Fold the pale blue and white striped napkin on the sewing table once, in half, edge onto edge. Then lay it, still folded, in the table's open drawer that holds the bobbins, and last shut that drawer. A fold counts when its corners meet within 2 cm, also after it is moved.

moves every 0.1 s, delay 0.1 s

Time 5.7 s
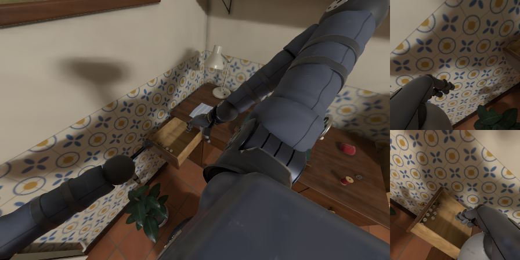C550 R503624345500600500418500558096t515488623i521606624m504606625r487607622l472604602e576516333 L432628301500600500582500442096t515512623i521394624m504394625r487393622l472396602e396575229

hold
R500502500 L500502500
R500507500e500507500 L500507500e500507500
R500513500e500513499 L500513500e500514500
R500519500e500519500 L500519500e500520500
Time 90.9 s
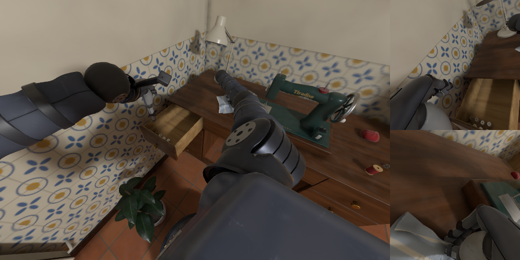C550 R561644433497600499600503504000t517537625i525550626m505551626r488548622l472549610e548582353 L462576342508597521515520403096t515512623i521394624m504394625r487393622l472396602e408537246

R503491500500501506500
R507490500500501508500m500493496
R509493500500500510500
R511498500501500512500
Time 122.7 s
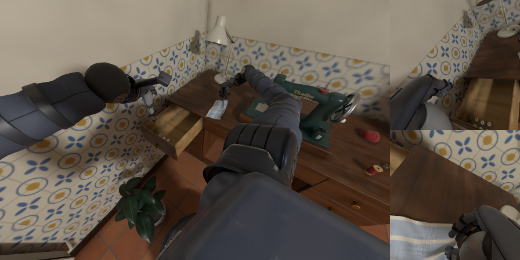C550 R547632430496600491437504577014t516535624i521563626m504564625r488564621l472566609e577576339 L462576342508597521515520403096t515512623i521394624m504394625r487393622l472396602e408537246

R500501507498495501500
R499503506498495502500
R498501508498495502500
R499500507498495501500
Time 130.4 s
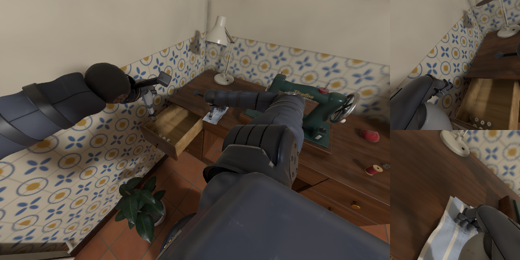C550 R531644406501600501556499583087t515496624i521598625m504598625r487599622l472598606e580574338 L462576342508597521515520403096t515512623i521394624m504394625r487393622l472396602e408537246

R501479501499498500500
R502478502499495500500
R504484505500490500500
R507492508500486500500
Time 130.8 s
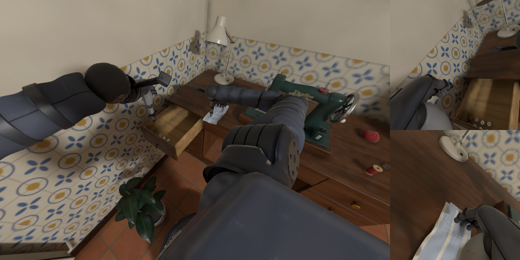C550 R531635407500600500552499586087t515496624i521598625m504598625r487599622l472598606e583575335 L462576342508597521515520403096t515512623i521394624m504394625r487393622l472396602e408537246

R508497510500483500500e510503489
R508499510500482500500
R508499510500482500500
R509498510500482500500
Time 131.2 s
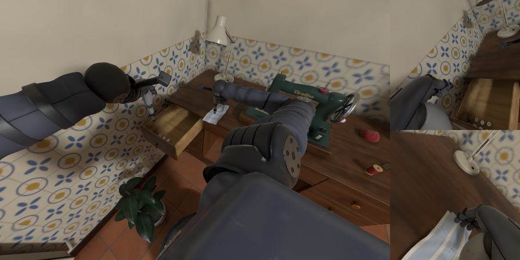C550 R534634410500600500531500595087t515496624i521598625m504598625r487599622l472598605e586576332 L462576342508597521515520403096t515512623i521394624m504394625r487393622l472396602e408537246

R509498510500482500500
R509499510500483500500
R508499511500483500500
R508499510500482500500e501507495
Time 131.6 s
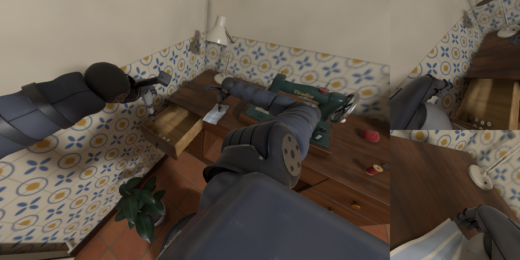C550 R538633415500600500502500600087t515496624i521598625m504598625r487599622l472598605e589577328 L462576342508597521515520403096t515512623i521394624m504394625r487393622l472396602e408537246

R508499510500482500500
R508498510500482500500
R507499510500482500500
R505500509500482500500
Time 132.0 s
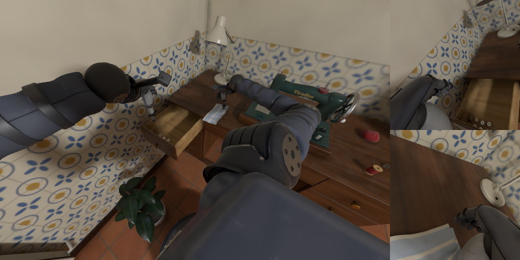C550 R541633419500600499478501598087t515496624i521598625m504598625r487599622l472598605e588578327 L462576342508597521515520403096t515512623i521394624m504394625r487393622l472396602e408537246

R503500509499482499500
R502500508498482498500
R501501508498482498500
R501502507498482498500
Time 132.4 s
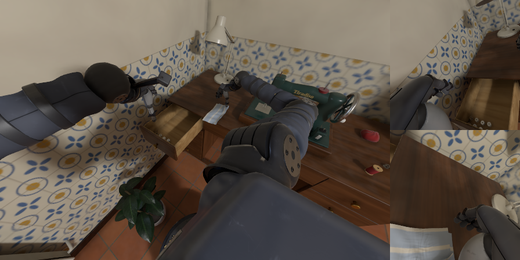C550 R543633424502600497450504586087t515496624i521598625m504598625r487599622l472598605e585575333 L462576342508597521515520403096t515512623i521394624m504394625r487393622l472396602e408537246

R500501507498482498500
R500501507497482498500
R500501507498483498500e484486520
R500501506498485498500e484486517
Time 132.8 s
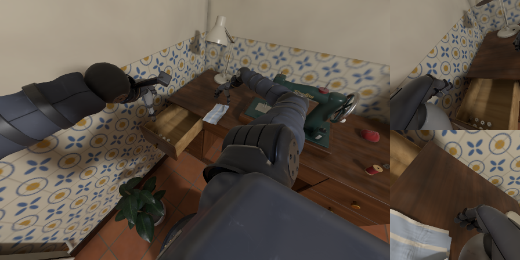C550 R543634427506600494429508570087t515496624i521598625m504598625r487599622l472598605e579571340 L462576342508597521515520403096t515512623i521394624m504394625r487393622l472396602e408537246

R500501505499488499500
R500499504500492500500
hold
R500500500500499499500
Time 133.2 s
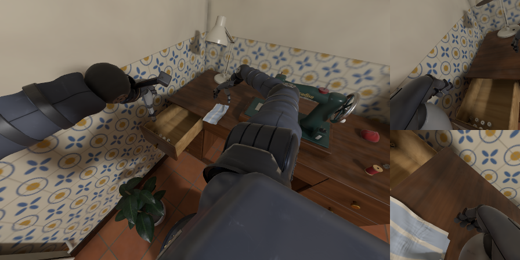C550 R544634429508600494419510558087t515496624i521598625m504598625r487599622l472598605e574569344 L462576342508597521515520403096t515512623i521394624m504394625r487393622l472396602e408537246

hold
hold
Rt501510501i500497500m500493500r500494500l499497502
Rt503519502i501491501m500491500r499491501l498492503
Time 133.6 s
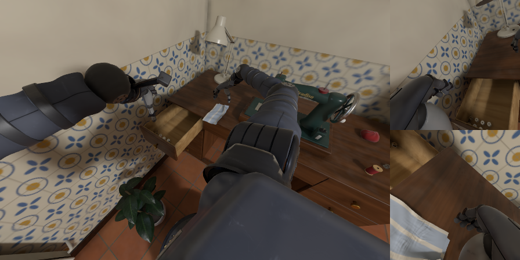C550 R544634429509599494419511557084t515498624i521597625m504596625r487597622l472597606e574569344 L462576342508597521515520403096t515512623i521394624m504394625r487393622l472396602e408537246

Rt502517502i502491501m499493501r498491501l498492503
Rt502517501i503491501m499495501r498491500l498492503
Rt502517500i503491501m500495501r499491500l499492502
Rt502517499i502491500m500494501r500492500l499492502
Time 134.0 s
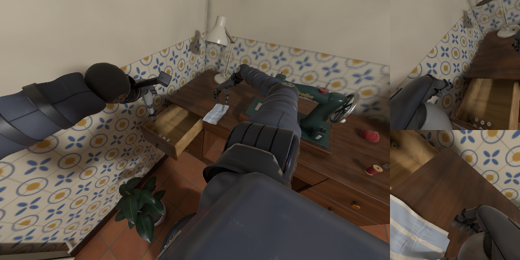C550 R544634429509599494419511557050t518521626i524585627m503587626r485585622l469586610e574569344 L462576342508597521515520403096t515512623i521394624m504394625r487393622l472396602e408537246

Rt501513499i501491500m500494501r501493500l499493501
Rt501507499i499491499m500494500r501493500l500493501
Ri499491499m500493500r501494500
Ri499491499m501493500r501494500l501496500
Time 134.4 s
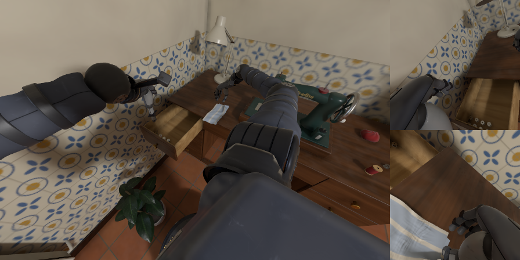C550 R544634429509599494419511557029t520533625i524575626m503580627r486577622l469578611e574569344 L462576342508597521515520403096t515512623i521394624m504394625r487393622l472396602e408537246

Ri499491499m501493500r501494500
Ri499492498m500493499r500494500l501498500
R501500500i499492498m500493499r500494500l501497500
R503505499i499492498m500493499r500494499
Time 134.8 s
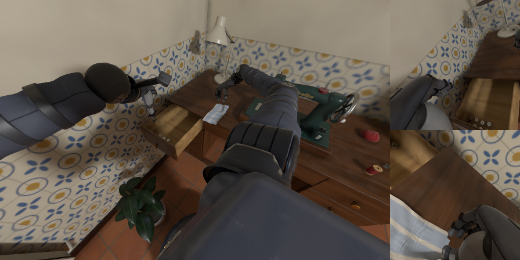C550 R544634429509599494419511557019t520533625i523563624m504571626r487569622l470574611e574569344 L462576342508597521515520403096t515512623i521394624m504394625r487393622l472396602e408537246

R505510499i499492497m500494499
R505513499i499492497m500496499l500499500
R503513500i499492497
R502512500i499492496
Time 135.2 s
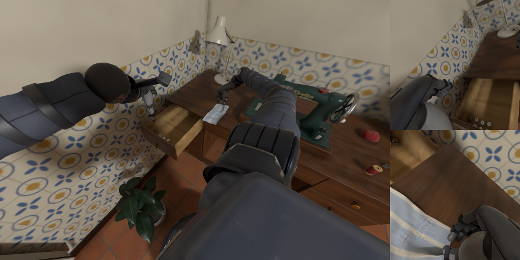C550 R546639428509599494419511557009t520533625i522552621m504564625r487564621l470572611e573572344 L462576342508597521515520403096t515512623i521394624m504394625r487393622l472396602e408537246

R501509500i499492496
R500505499i499493496
Ri499493495
Ri499493495
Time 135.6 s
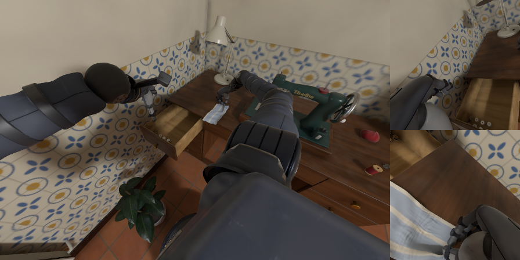C550 R546642428509599494419511557006t520533625i520544616m504564625r487564621l470572611e572574344 L462576342508597521515520403096t515512623i521394624m504394625r487393622l472396602e408537246

Ri500493495
Ri500493495
R499500500
R497500502
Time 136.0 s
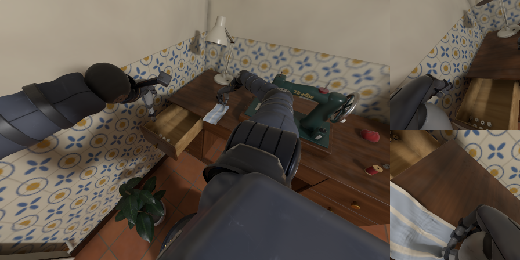C550 R546642428509599494419511557006t520531625i520539613m504564625r487564621l470572611e572574344 L462576342508597521515520403096t515512623i521394624m504394625r487393622l472396602e408537246

R495501503
R494501503i500496496
R495502502
R498503501i500496496
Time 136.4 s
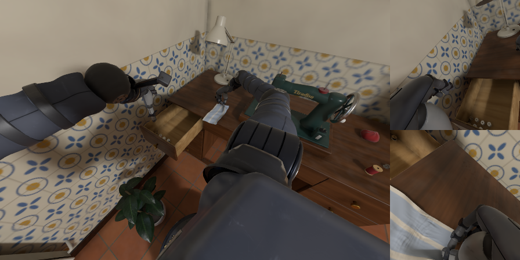C550 R544643430509599494419511557006t520530625i520539612m504564625r487564621l470572611e570575345 L462576342508597521515520403096t515512623i521394624m504394625r487393622l472396602e408537246

R500504500
Ri499495496
hold
hold
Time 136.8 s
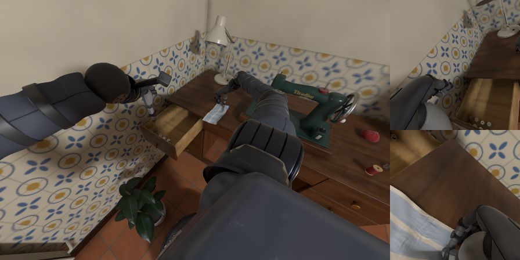C550 R544644430509599494419511557006t519530625i520538611m504564625r487564621l470572611e569576345 L462576342508597521515520403096t515512623i521394624m504394625r487393622l472396602e408537246

R500501499
hold
R500501500
hold
hold
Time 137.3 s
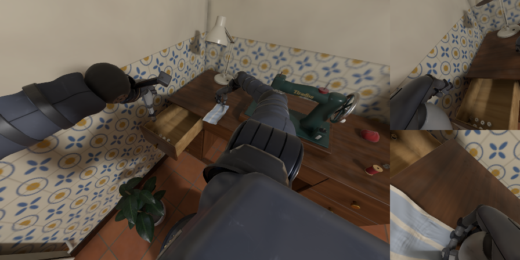C550 R544644430509599494419510557006t519530625i520538611m504563625r487564621l470572611e569577345 L462576342508597521515520403096t515512623i521394624m504394625r487393622l472396602e408537246

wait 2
Rt499491500i500498498
Rt498484501
Rt498483501i500499498
Rt498484499i500499498
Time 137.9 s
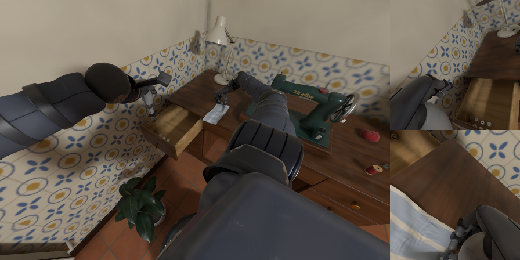C550 R544644430509599494419511557019t518516626i520536609m504563625r487564621l470572611e569576345 L462576342508597521515520403096t515512623i521394624m504394625r487393622l472396602e408537246

Rt498487499
Rt499490498
hold
hold
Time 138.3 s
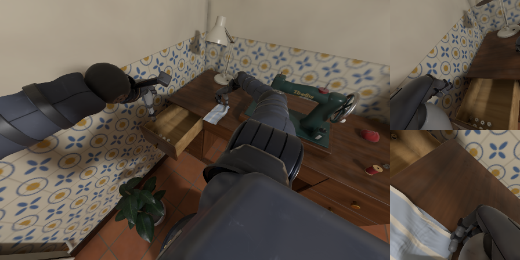C550 R544644430509599494419511557032t516502625i520535607m504563625r487564621l470572611e569576345 L462576342508597521515520403096t515512623i521394624m504394625r487393622l472396602e408537246

Rt500501500
Rt500501500
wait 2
Ri501506505
hold
Ri501506505
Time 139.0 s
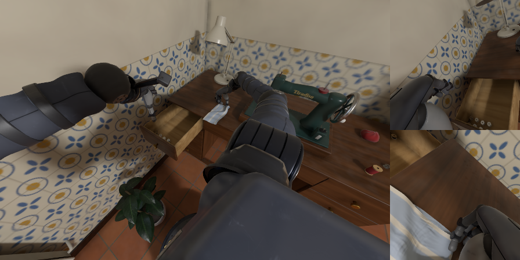C550 R544644430509599494419511557033t516503624i520538610m504563625r487564621l470572611e569576345 L462576342508597521515520403096t515512623i521394624m504394625r487393622l472396602e408537246

Ri502506504
Ri501505504
Ri500504503
Ri500503502
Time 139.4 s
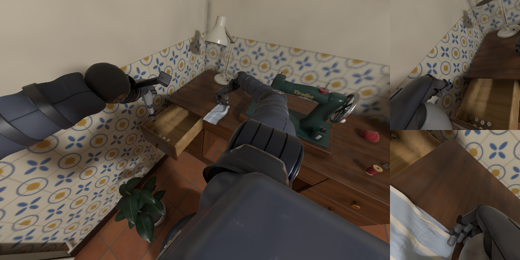C550 R544644430509599494419511557036t516503624i521546616m504563625r487564621l470572611e569576345 L462576342508597521515520403096t515512623i521394624m504394625r487393622l472396602e408537246

Ri500502502
Ri499502502
hold
Ri499502502
Ri500502502
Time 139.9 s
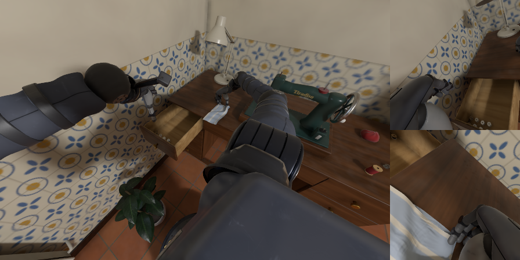C550 R544644430509599494419511557038t516503624i520549619m504563625r487564621l470572611e569576345 L462576342508597521515520403096t515512623i521394624m504394625r487393622l472396602e408537246

hold
Ri500508503
Ri500508503
Ri500508503
Ri501508502
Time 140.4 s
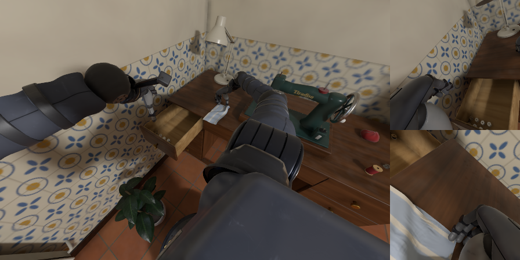C550 R544644430509599494419511557042t516503624i520557623m504563625r487564621l470572611e569576345 L462576342508597521515520403096t515512623i521394624m504394625r487393622l472396602e408537246

Ri501508502
hold
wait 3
Rt499500502
Rt499496501
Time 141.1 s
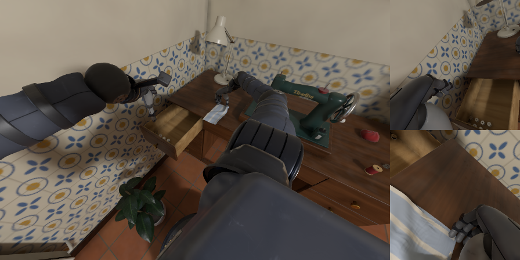C550 R544644430509599494419510557046t516503624i521563625m504564625r487564621l470572611e569576345 L462576342508597521515520403096t515512623i521394624m504394625r487393622l472396602e408537246

Rt499493500
Rt498487498
Rt498487497
Rt499488496
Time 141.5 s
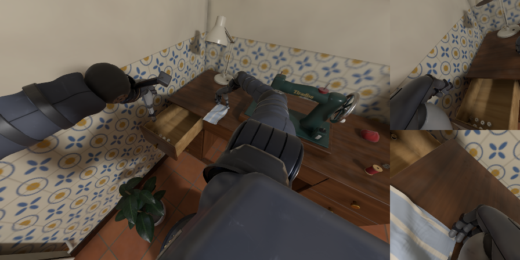C550 R544644430509599494419510557053t514495625i521563625m504564625r487564621l470572611e569576345 L462576342508597521515520403096t515512623i521394624m504394625r487393622l472396602e408537246

hold
hold
hold
Rt500501500
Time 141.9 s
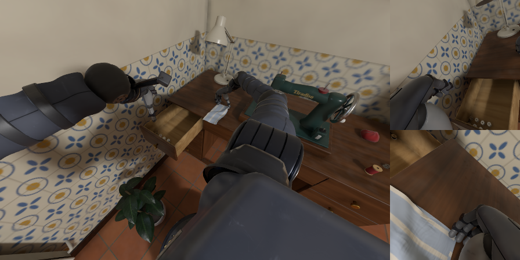C550 R544644430509599494419510557065t513483621i521563625m504564625r487564621l470572611e569576345 L462576342508597521515520403096t515512623i521394624m504394625r487393622l472396602e408537246

hold
Rt500501501
Rt500501501
Rt500500501
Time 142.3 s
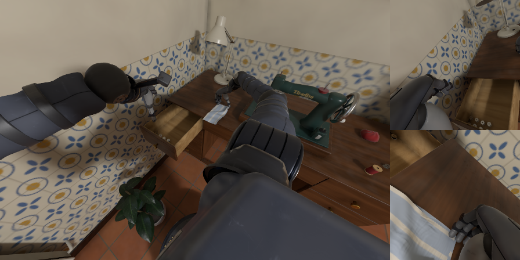C550 R544644430509599494419510557064t513484622i521563625m504564625r487564621l470572611e569576345 L462576342508597521515520403096t515512623i521394624m504394625r487393622l472396602e408537246

Rt500499500
hold
hold
R499501500499500499500
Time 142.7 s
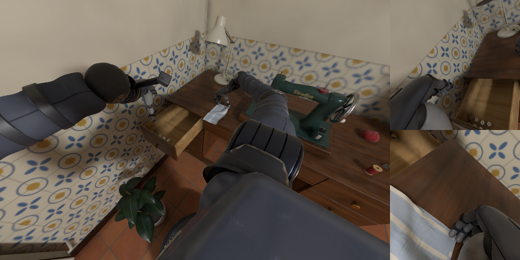C550 R544644430509599494419510557064t513484622i521563625m504564625r487564621l470572611e569576345 L462576342508597521515520403096t515512623i521394624m504394625r487393622l472396602e408537246

hold
R499501500498500497500
R499501500497500496500
R499501500497500496500
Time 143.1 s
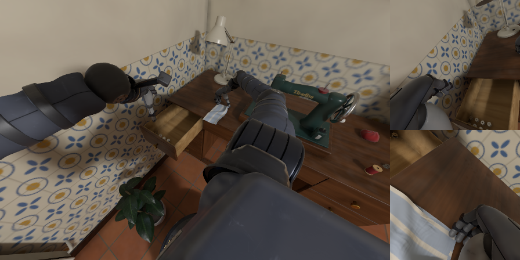C550 R543644430512599492419515557065t513484621i521564625m504564625r487564621l470572611e567576347 L462576342508597521515520403096t515512623i521394624m504394625r487393622l472396602e408537247

R499501500497500497500
R500501500498500498500
hold
hold
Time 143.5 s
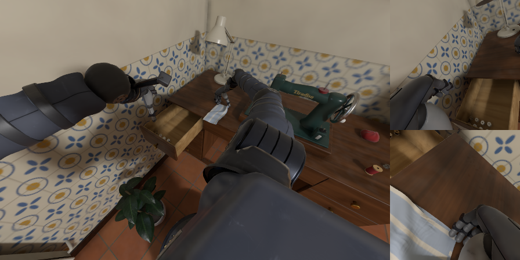C550 R543643430515598489420519557065t513484621i521564625m504564625r487564621l470572611e565576348 L462576342508597521515520403096t515512623i521394624m504394625r487393622l472396602e408537247

hold
hold
R500500500
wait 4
R500502500
hold
R500502499
hold
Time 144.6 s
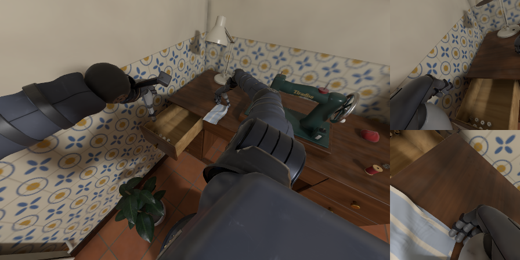C550 R543643430515598489420519557065t513484621i521564625m504564625r487564621l470572611e565576348 L462576342508597521515520403096t515512623i521394624m504394625r487393622l472396602e408537247

hold
Rt501508503
hold
hold
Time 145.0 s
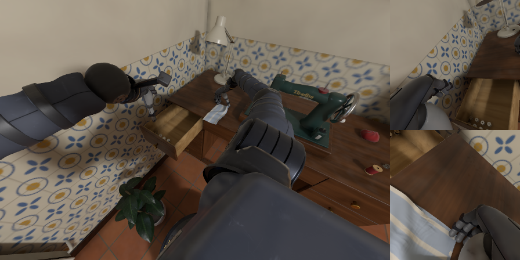C550 R543644430515598489420519557061t514487623i521564625m504564625r487564621l470572611e565576348 L462576342508597521515520403096t515512623i521394624m504394625r487393622l472396602e408537247

hold
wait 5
R500498500
R500494499500500500500
R501490499501500501500
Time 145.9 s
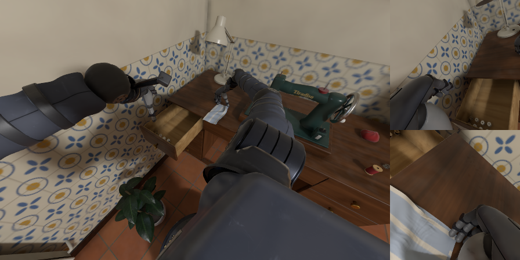C550 R543643430515598489420519557058t514492624i521566625m504564625r487564621l470572611e566575347 L462576342508597521515520403096t515512623i521394624m504394625r487393622l472396602e408537246

R501488499503500504500
R501488499504500506500
R501490499504500506500
hold
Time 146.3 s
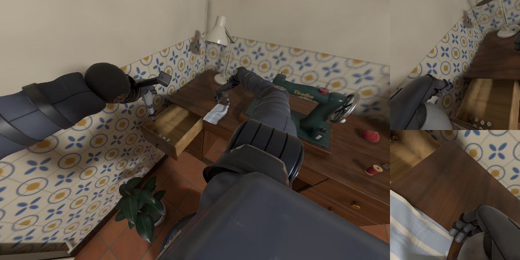C550 R544639430510599493419513557058t514492624i521566625m504564625r487564621l470572611e570573346 L462576342508597521515520403096t515512623i521394624m504394625r487393622l472396602e408537246

R500499500501500501500
hold
hold
R500498499501500501500
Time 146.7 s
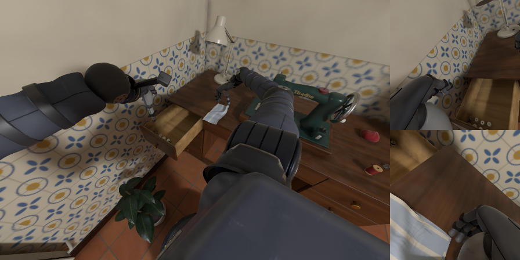C550 R544638430507600495419509557058t514492624i521566625m504564625r487564621l470572611e572572344 L462576342508597521515520403096t515512623i521394624m504394625r487393622l472396602e408537246

R500496499
R501495499502500502500
R501495500502500504500
R501497499
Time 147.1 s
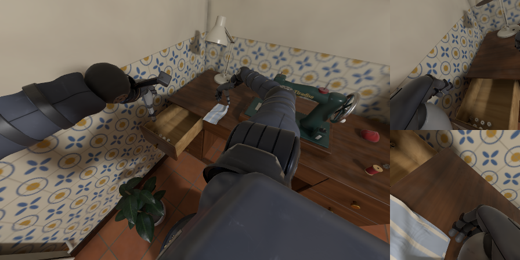C550 R544636430505600497418506558058t514492624i521566625m504564625r487564621l470572611e574572343 L462576342508597521515520403096t515512623i521394624m504394625r487393622l472396602e408537246

hold
hold
hold
R500500500501500500500t501502500
Rt502513502
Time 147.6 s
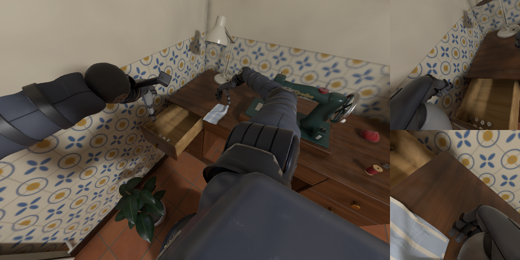C550 R544636430503600497418504558058t514492624i521566625m504564625r487564621l470572611e575572343 L462576342508597521515520403096t515512623i521394624m504394625r487393622l472396602e408537246

Rt502520503
Rt502520502
Rt502515500
Rt501510499
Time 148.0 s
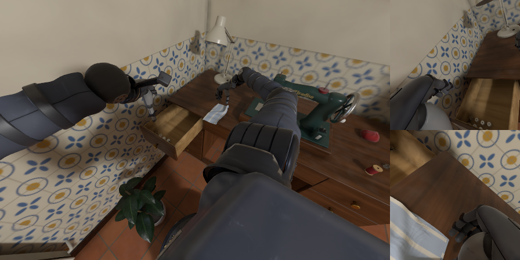C550 R544636430503600498418503558040t517510627i521566625m504564625r487564621l470572611e575572343 L462576342508597521515520403096t515512623i521394624m504394625r487393622l472396602e408537246

Rt501509499
Rt501509498
hold
hold
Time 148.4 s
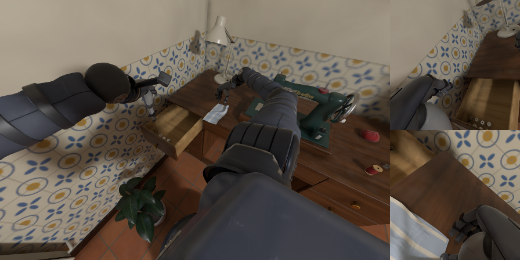C550 R544636430503600498418503558027t518523626i521566625m504564625r487564621l470572611e575572343 L462576342508597521515520403096t515512623i521394624m504394625r487393622l472396602e408537246

R500506498
R501511497501500501500
R502514497
R502513497501500501500
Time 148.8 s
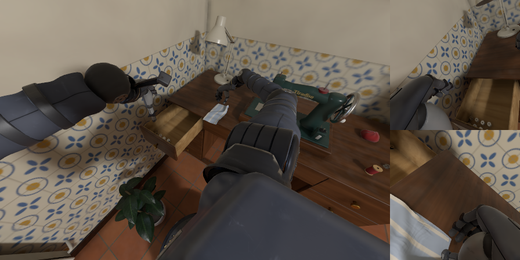C550 R544638429502600499418503558023t519527624i521566625m504564625r487564621l470572611e575574342 L462576342508597521515520403096t515512623i521394624m504394625r487393622l472396602e408537246

R500510498
R500507499
R500506500
R500506499
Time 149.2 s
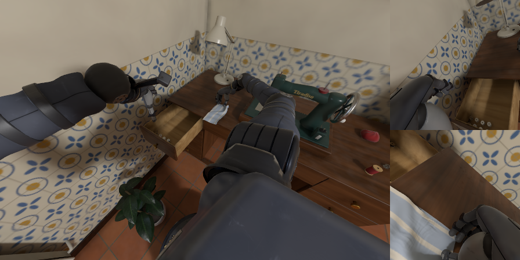C550 R544643428501600500418501558023t519527624i521566625m504564625r487564621l470572611e575577341 L462576342508597521515520403096t515512623i521394624m504394625r487393622l472396602e408537246

hold
hold
R500501500
hold
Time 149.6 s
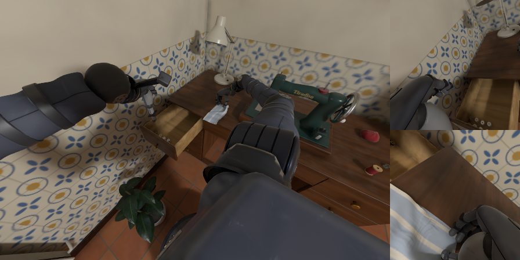C550 R544644428501600500418501558023t519527624i521566625m504564625r487564621l470572611e574578341 L462576342508597521515520403096t515512623i521394624m504394625r487393622l472396602e408537246

hold
hold
Rt498484500
Rt497480501
Rt497481501
